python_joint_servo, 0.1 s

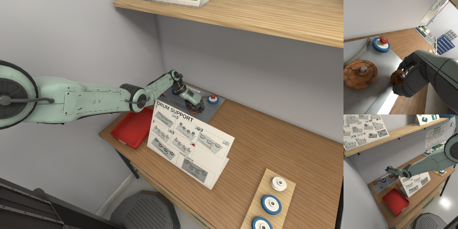R joints -12 40 34 -38 -75 97, 727 9 50, 0 0 -100, 26 -97 0, 47, tips 20 22 149, 31 89 150, 8 88 149, -13 48 75. Torso joints 821. Base. Camera 123 -403 855, 45 47 -76, 62 -77 -10
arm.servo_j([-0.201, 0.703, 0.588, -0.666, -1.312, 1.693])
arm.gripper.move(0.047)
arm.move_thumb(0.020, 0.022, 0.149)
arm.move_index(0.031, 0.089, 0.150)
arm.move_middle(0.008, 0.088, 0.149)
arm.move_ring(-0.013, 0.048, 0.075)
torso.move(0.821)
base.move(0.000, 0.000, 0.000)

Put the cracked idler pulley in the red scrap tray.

arm.servo_j([-0.201, 0.665, 0.724, -0.652, -1.390, 1.631])
arm.gripper.move(0.032)
arm.move_thumb(0.021, 0.036, 0.147)
arm.move_index(0.030, 0.080, 0.149)
arm.move_middle(0.008, 0.080, 0.148)
arm.move_ring(-0.013, 0.048, 0.072)
